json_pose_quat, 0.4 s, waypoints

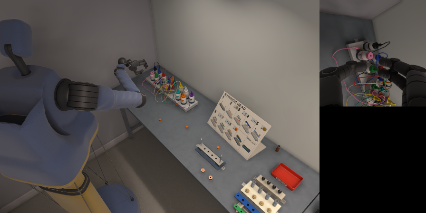R 1036 -174 204, 59 -47 -66, 31 -62 72, 26, tips 0 -25 159, 15 24 160, -15 24 160. Base. Camera -585 -845 1402, 67 24 -70, 23 -97 -10
{"arm": {"position": [1.036, -0.174, 0.204], "rotation": [0.343, 0.869, 0.269, 0.232], "gripper": 0.026, "thumb": [0.000, -0.025, 0.159], "index": [0.015, 0.024, 0.160], "middle": [-0.015, 0.024, 0.160]}, "base": [0.000, 0.000, 0.000]}

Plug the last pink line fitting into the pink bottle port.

{"arm": {"position": [1.024, -0.162, 0.195], "rotation": [0.308, 0.830, 0.446, 0.133]}}
